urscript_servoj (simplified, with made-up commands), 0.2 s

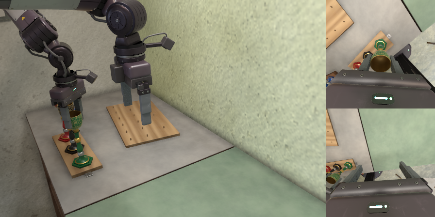R joints 147 27 -144 87 -75 49 132, 527 -265 1111, 0 0 -100, 0 -100 0, 110. L joints 138 10 -125 111 -50 35 -37, 414 19 990, 0 -1 -100, -71 -70 1, 51. Torso joints 687. Base. Camera 320 -886 1406, 37 83 -42, 90 -43 -6
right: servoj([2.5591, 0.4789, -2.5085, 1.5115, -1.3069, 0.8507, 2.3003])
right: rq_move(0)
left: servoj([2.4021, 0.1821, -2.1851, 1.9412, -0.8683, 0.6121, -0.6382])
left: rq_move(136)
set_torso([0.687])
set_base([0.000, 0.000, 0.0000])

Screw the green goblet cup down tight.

right: servoj([2.5575, 0.4791, -2.5073, 1.5127, -1.3053, 0.8486, 2.3029])
left: servoj([2.4491, 0.1550, -2.2348, 1.9555, -0.7925, 0.6262, -0.9709])
left: rq_move(148)
set_torso([0.688])
set_base([0.000, 0.000, 0.0002])
